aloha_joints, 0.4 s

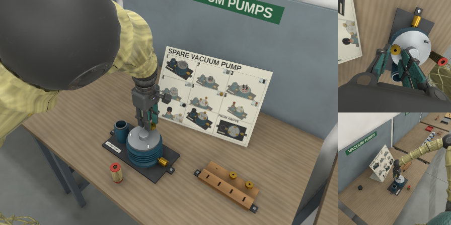R joints 143 37 17 113 -56 -50 -55, 680 -325 1019, 0 -1 -100, -100 -2 0, 30. Torso joints 677. Base. Camera 236 -740 1653, 58 42 -70, 60 -80 2
[2.502, 0.637, 0.302, 1.965, -0.984, -0.875, -0.954, 0.27, 0.677, 0.000, 0.000, 0.000]

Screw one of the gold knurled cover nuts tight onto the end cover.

[2.513, 0.678, 0.267, 1.934, -0.984, -0.900, -1.015, 0.26, 0.677, 0.000, 0.000, 0.000]
